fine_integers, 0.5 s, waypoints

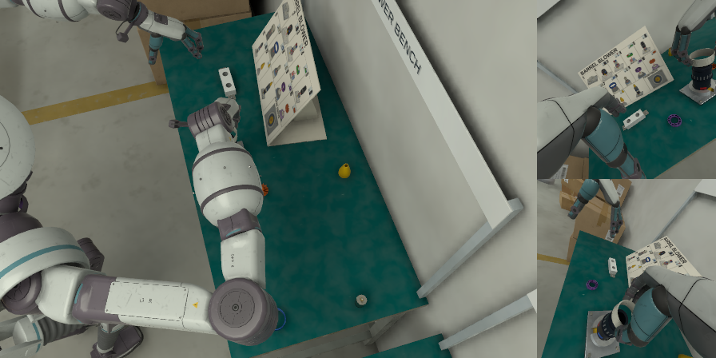R 694 -87 168, 0 0 -100, 81 59 0, 50, tips 22 21 153, 30 92 155, 5 92 155. L 732 216 195, -1 0 -100, -89 46 1, 119, tips 21 14 152, 30 -128 154, 6 -130 155. Base. Camera 330 -762 1340, 28 36 -89, 78 -63 -2
69371,-8707,16780,14167,27987,3,5010,2156,2144,15332,3011,9182,15455,546,9207,15468,73164,21553,19521,16355,-26775,-79,11900,2107,1358,15188,2993,-12828,15404,602,-13002,15454,0,0,0

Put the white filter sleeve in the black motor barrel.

69298,-8634,15513,14088,27823,-252,3559,2248,3632,15130,2975,8134,15281,568,8692,15365,73167,21584,19501,16353,-26772,-72,11900,2113,1324,15206,2963,-12924,15350,623,-13005,15444,-3,0,1
